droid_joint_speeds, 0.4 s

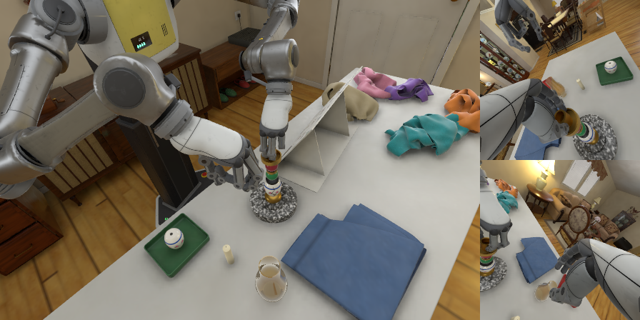R joints 34 61 -23 118 57 -78 30, 643 -337 1144, 1 0 -100, 96 30 1, 39, tips 14 23 134, 25 78 136, 7 78 136, -11 44 71. L joints 74 27 -79 96 67 -47 15, 614 -125 1031, -1 2 -100, -31 95 2, 21, tips 16 -32 134, 26 -69 135, 7 -69 134, -11 -44 65. Torso joints 865. Camera 848 -564 1492, -44 56 -70, 85 51 -12

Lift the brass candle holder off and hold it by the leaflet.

[0.00, 0.00, 0.01, 0.00, 0.01, 0.00, 0.00, 0.63, 0.000, 0.000, 0.000, 0.000, 0.000, 0.000, 0.000, 0.000, 0.000, 0.000, 0.000, 0.000, -0.29, -0.31, 0.13, 0.16, -1.36, -1.26, 2.31, 0.95, 0.000, 0.000, 0.000, 0.000, 0.000, 0.000, 0.000, 0.000, 0.000, 0.000, -0.002, -0.008, 0.000]
